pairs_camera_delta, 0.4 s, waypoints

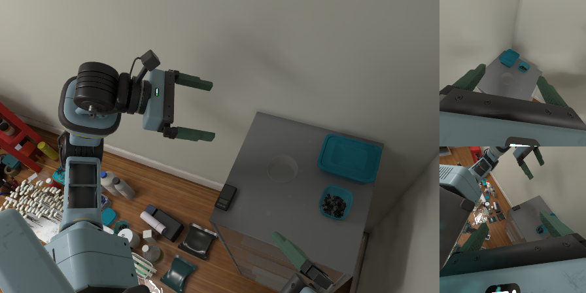R 35 160 390, -25 -20 95, 62 -79 -1, 110. L -26 -73 663, 92 15 37, 4 89 -46, 110. Camera 1767, -15 -50 -85

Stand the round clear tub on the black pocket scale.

R: position x=+0 y=+0 z=+0 | L: position x=+72 y=+53 z=+103 rotation rx=-3.4 ry=-9.0 rz=+1.7
